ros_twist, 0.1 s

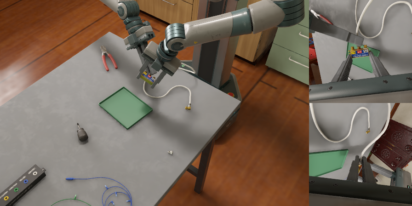R 622 174 135, 26 74 -62, -24 67 70, 10. L 670 195 140, 14 -39 -91, -30 86 -42, 54. Camera 1288 821 1020, -48 -45 -76, -69 72 0

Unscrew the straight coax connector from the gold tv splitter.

right_twist: {linear: {x: -0.002, y: -0.001, z: 0.001}, angular: {x: -0.70, y: -0.26, z: -0.03}}
right_gripper: {position: 0.000}
left_twist: {linear: {x: 0.005, y: -0.005, z: 0.001}, angular: {x: 0.70, y: 0.26, z: 0.02}}
left_gripper: {position: 0.044}
